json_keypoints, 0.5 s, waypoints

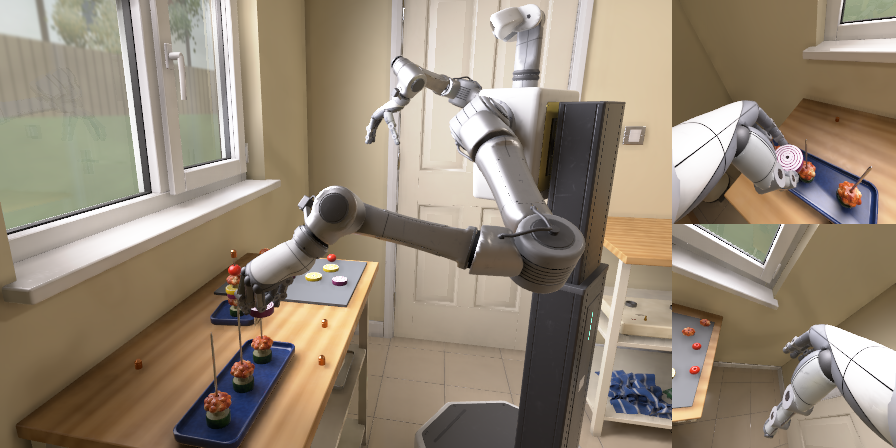R 559 -58 430, 0 0 -100, 100 0 0, 104, tips 9 -10 133, 25 112 135, 7 113 135, -11 113 131. L 201 766 195, 42 -8 -90, -18 -98 1, 26, tips 13 -18 134, 17 -73 135, 7 -48 68, -11 -46 60. Base. Camera -397 1192 536, 67 -70 -26, -73 -69 -1
{"right": {"points": [559.3, -58.2, 549.6, 497.2, -58.5, 429.7, 620.9, -58.4, 429.5], "thumb": [8.8, -10.0, 133.1], "index": [24.9, 112.2, 134.9], "middle": [6.5, 112.7, 135.3], "ring": [-11.4, 113.1, 131.3]}, "left": {"points": [150.6, 776.3, 303.4, 196.9, 743.7, 195.1, 205.0, 789.1, 194.8], "thumb": [13.3, -18.3, 133.7], "index": [16.7, -72.9, 135.2], "middle": [6.7, -48.2, 68.1], "ring": [-11.1, -46.2, 60.0]}, "base": [0.0, 0.0, 0.000]}

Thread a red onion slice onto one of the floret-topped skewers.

{"right": {"points": [559.7, -58.8, 549.3, 497.7, -59.0, 429.4, 621.4, -59.0, 429.3]}, "left": {"points": [115.5, 832.3, 316.6, 167.0, 819.5, 207.8, 165.5, 850.4, 207.9], "thumb": [14.2, -30.6, 132.1], "index": [17.9, -61.9, 132.5], "middle": [6.7, -47.2, 69.5], "ring": [-11.0, -45.0, 61.1]}, "base": [0.0, -0.2, -0.001]}
